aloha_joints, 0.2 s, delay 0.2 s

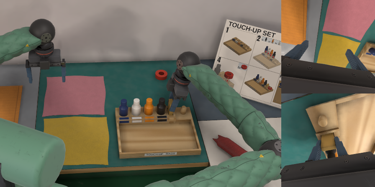R joints 75 70 -73 96 -85 87 -64, 763 -515 893, 0 21 -98, -100 1 0, 37. L joints 87 22 -75 92 -93 103 -110, 800 -39 1017, 0 0 -100, 0 -100 0, 110. Torso joints 583. Base. Camera -585 -182 2127, 75 -11 -65, -11 -99 5
[1.522, 0.377, -1.316, 1.608, -1.616, 1.805, -1.924, 1.00, 1.305, 1.215, -1.281, 1.678, -1.475, 1.521, -1.116, 0.34, 0.583, 0.000, 0.000, 0.000]

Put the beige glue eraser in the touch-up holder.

[1.522, 0.377, -1.316, 1.607, -1.616, 1.805, -1.924, 1.00, 1.296, 1.215, -1.283, 1.679, -1.479, 1.509, -1.118, 0.25, 0.583, 0.000, 0.000, 0.000]
